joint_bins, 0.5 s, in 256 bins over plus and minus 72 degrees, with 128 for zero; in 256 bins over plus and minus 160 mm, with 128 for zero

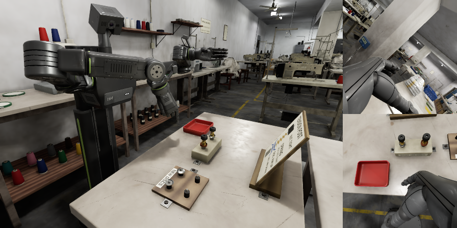R joints 115 42 -110 105 -66 59 -85, 484 -57 114, -38 68 -63, 70 -24 -68, 61, tips 13 -11 103, 13 89 104, 5 36 62, -8 34 56, -18 33 50. L joints 94 58 -72 127 17 -78 164, 572 190 339, 85 -52 0, -52 -85 -2, 81, tips 13 10 103, 18 -89 104, 3 -90 105, -11 -90 102, -24 -88 86. Torso joints 620. Base. Camera 841 -642 348, -49 80 -34, 85 52 0

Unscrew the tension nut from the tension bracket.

154 92 106 116 111 154 149 193 128 128 128 128 128 128 128 128 128 128 128 128 128 128 128 128 128 128 128 128 128 128 255 128 128 128 128 128 128 128 128 128 128 128 128 128 128 128 128 128 128 128
